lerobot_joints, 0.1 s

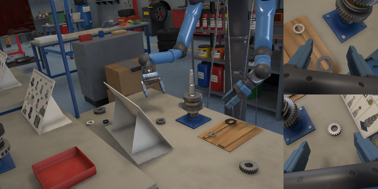R joints 15 25 73 41 -79 113, 668 -226 146, 44 54 -71, 77 -63 -1, 94. L joints 12 16 81 44 -83 108, 607 168 126, 36 -63 -69, -87 -49 0, 72. Torso joints 707. Base. Camera 1802 556 695, -73 -57 -37, -57 81 -11
{"right_j1.pos": 15.0, "right_j2.pos": 25.2, "right_j3.pos": 72.6, "right_j4.pos": 40.6, "right_j5.pos": -79.5, "right_j6.pos": 113.3, "right_grip.pos": 100, "left_j1.pos": 11.9, "left_j2.pos": 16.3, "left_j3.pos": 81.3, "left_j4.pos": 44.4, "left_j5.pos": -82.8, "left_j6.pos": 107.8, "left_grip.pos": 77, "t1.pos": 707.4, "forward.pos": 0.0, "left.pos": 0.0, "turn_left.pos": 0.0}

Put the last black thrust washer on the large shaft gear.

{"right_j1.pos": 16.1, "right_j2.pos": 23.1, "right_j3.pos": 72.4, "right_j4.pos": 40.0, "right_j5.pos": -71.9, "right_j6.pos": 117.3, "right_grip.pos": 100, "left_j1.pos": 13.0, "left_j2.pos": 12.7, "left_j3.pos": 80.0, "left_j4.pos": 45.9, "left_j5.pos": -74.8, "left_j6.pos": 107.7, "left_grip.pos": 77, "t1.pos": 707.5, "forward.pos": 0.0, "left.pos": -0.2, "turn_left.pos": 0.0}
